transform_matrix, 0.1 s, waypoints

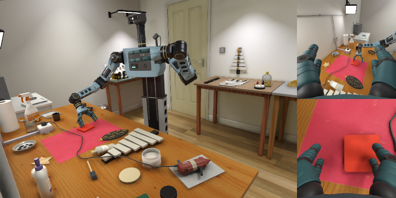R 438 -294 37, 11 63 -77, 99 -17 0, 105, tips 19 -61 131, 19 61 131, -19 61 130, -19 -61 131. L 524 230 513, 13 -99 -7, -99 -12 -3, 112, tips 19 66 131, 19 -66 131, -19 -66 131, -19 66 131. Base. Camera 1343 714 568, -84 -45 -29, -45 89 -7
right matrix: 0.135 0.985 0.107 0.438 0.760 -0.172 0.627 -0.294 0.636 -0.004 -0.772 0.037; gripper: 0.105; thumb: 0.019 -0.061 0.131; index: 0.019 0.061 0.131; middle: -0.019 0.061 0.130; ring: -0.019 -0.061 0.131
left matrix: -0.020 -0.992 0.126 0.524 -0.070 -0.124 -0.990 0.230 0.997 -0.029 -0.067 0.513; gripper: 0.112; thumb: 0.019 0.066 0.131; index: 0.019 -0.066 0.131; middle: -0.019 -0.066 0.131; ring: -0.019 0.066 0.131
base: 0.000 0.000 0.000

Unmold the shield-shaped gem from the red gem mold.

right matrix: 0.173 0.983 0.062 0.438 0.742 -0.171 0.648 -0.294 0.647 -0.066 -0.759 0.047; middle: -0.019 0.060 0.131
left matrix: -0.017 -0.992 0.126 0.528 -0.072 -0.124 -0.990 0.227 0.997 -0.026 -0.069 0.513
